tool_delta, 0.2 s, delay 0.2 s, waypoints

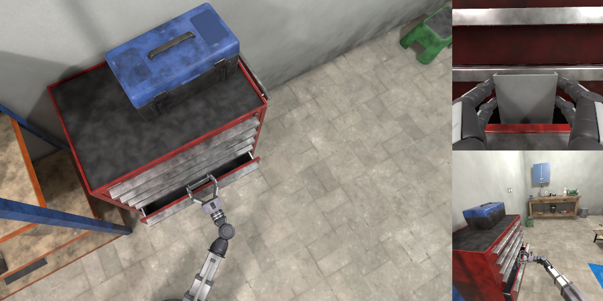R -120 1305 285, -48 -10 87, 87 -1 49, 96, tips 18 -59 147, 18 53 147, -18 53 147, -18 -59 147. Camera 1547, 0 95 32, 100 0 0

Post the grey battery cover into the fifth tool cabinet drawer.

R501501500500501500502t500499500i500502500m500501500r500499500
